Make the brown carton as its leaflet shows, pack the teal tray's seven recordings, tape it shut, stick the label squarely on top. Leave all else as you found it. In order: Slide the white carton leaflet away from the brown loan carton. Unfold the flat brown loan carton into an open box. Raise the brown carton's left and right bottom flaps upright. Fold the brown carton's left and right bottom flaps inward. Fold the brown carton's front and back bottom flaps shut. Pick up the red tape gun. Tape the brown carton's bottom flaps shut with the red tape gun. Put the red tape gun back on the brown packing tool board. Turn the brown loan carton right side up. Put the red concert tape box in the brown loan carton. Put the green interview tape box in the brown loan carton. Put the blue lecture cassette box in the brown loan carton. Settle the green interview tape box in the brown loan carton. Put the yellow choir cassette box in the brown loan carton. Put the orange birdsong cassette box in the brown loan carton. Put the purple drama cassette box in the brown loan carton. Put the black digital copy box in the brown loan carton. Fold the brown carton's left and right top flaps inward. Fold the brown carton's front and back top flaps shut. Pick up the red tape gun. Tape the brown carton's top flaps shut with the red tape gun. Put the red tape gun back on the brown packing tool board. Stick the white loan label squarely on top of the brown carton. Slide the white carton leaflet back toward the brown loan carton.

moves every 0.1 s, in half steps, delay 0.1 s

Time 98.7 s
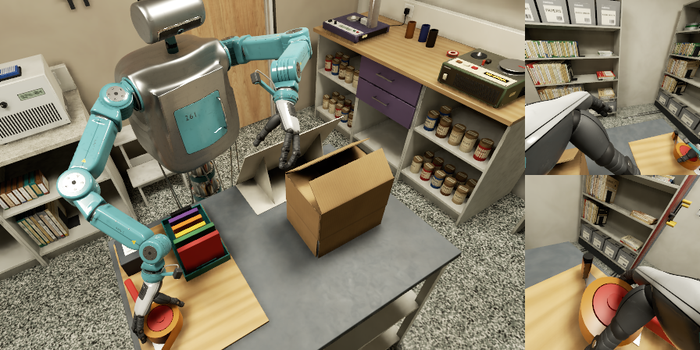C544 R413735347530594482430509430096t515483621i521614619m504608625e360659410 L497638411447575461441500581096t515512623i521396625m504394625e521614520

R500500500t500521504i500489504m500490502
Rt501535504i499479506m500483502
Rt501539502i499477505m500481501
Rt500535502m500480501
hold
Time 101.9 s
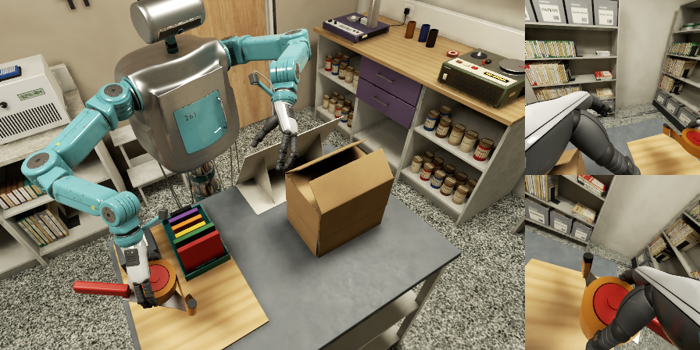C544 R418694357508598519511518402096t515490623i522610620m504609625e347641409 L496638409446575462443500582096t515512623i521396625m504394625e521614519

R505484511492432507500e487488504
R505484509489432505500e487488504 L498500501
R504480505487434504500e489490503 L498500499500502500500
R503478503482434503500
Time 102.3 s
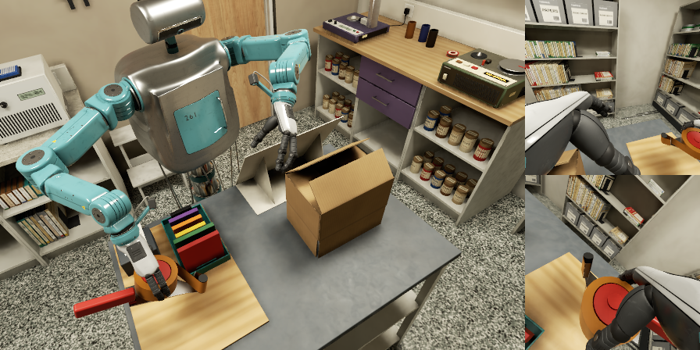C544 R418692359495599513555514418096t515490623i522610620m504609625e345640410 L495638409446575462443501582096t515512623i521396625m504394625e521614519

R504476499478436503500
R503476497476436503500 L498500499
R504472493471438502500
R503468489466440500500 L498500499
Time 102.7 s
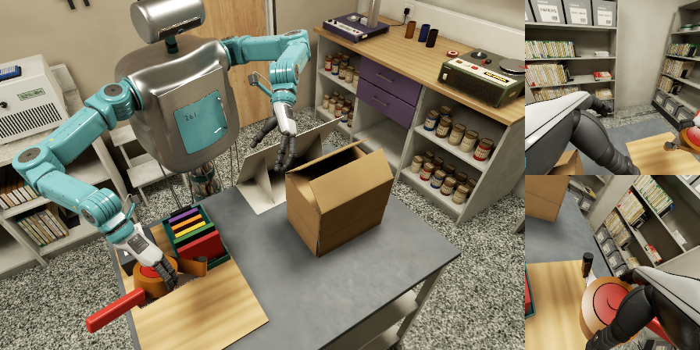C544 R419687358491599494586505450096t515490623i522610620m504609625e342639411 L495638409446575462443501582096t515512623i521396625m504394625e520615518

R503468489465442500500
R502464487462444499500 L498498499500502500500
R502462485458446500500 L498498499
R501460483456448499500 L498500499
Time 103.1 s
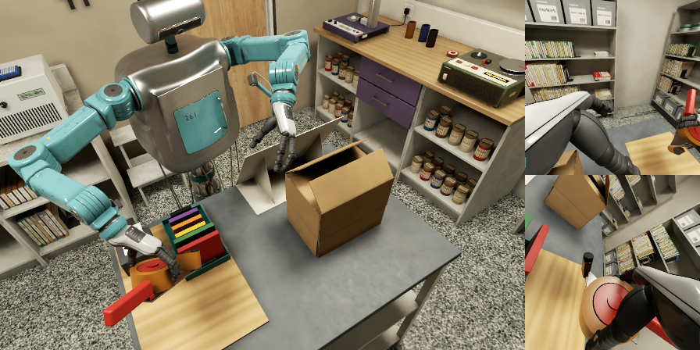C544 R420680354500594467599496489096t515490623i522610620m504609625e339638413 L494638408445575463444500583096t515512623i521396625m504394625e520615518

R503456482452450500500t500532502i499480505m500475502
R502452480450452501500 L498500501
R502450480448454499500 L498500499
R502450479445458498500 L498500499501502502500
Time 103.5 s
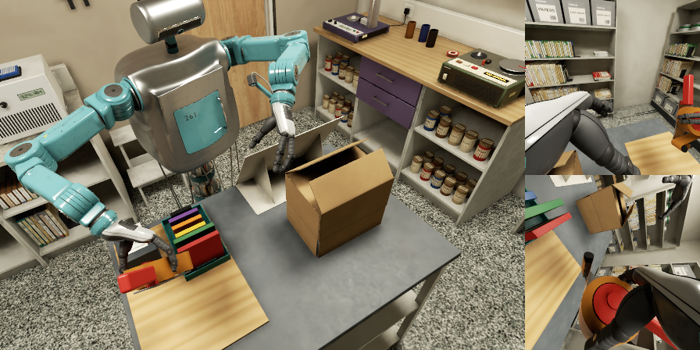C544 R421672350514581443598498521096t517490623i522610620m505609625e336637414 L494638408445575463444500583096t515512623i521396625m504394625e520615517

R500444479443462498500 L498500499
R500440479442464501500
R498438480440466501500 L498500501
R499442482442470501500t497532502 L498500499
